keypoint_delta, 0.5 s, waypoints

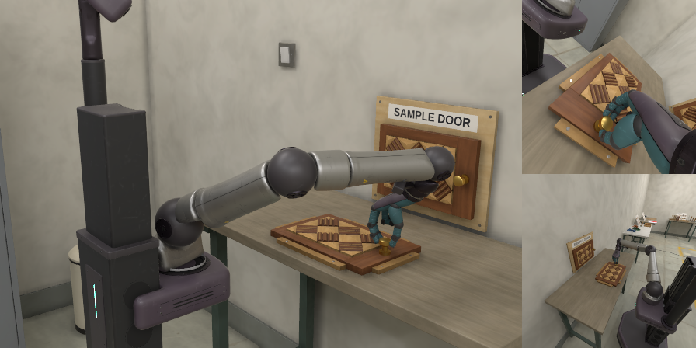R 301 522 1348, 1 100 0, -68 0 73, 24, tips 15 27 125, 24 67 125, 6 66 125, -10 40 66, -21 39 60. Base. Camera 1377, 0 26 97, 100 0 0

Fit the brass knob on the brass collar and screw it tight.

R501501500473499504522499494t500511497i500495499m500496498r500500495l501501495 B500500500
